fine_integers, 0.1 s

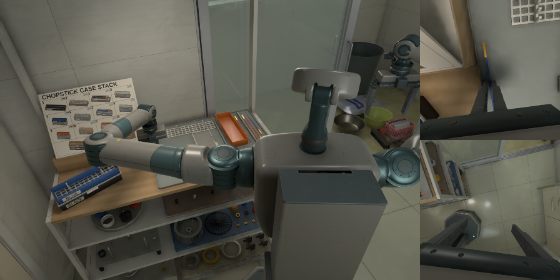R 469 -377 278, 0 0 -100, 0 -100 0, 128. L 488 602 18, 0 0 -100, 35 -94 0, 13. Base. Camera -570 186 951, 78 11 -61, 8 -99 -7
46885,-37747,27816,-31414,3,30,12800,48758,60197,1777,-30898,-5652,-51,1281,0,0,0

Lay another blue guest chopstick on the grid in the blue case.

46901,-37748,27805,-31408,3,15,12800,48748,60226,1770,-30897,-5653,-53,0,-6,5,-5
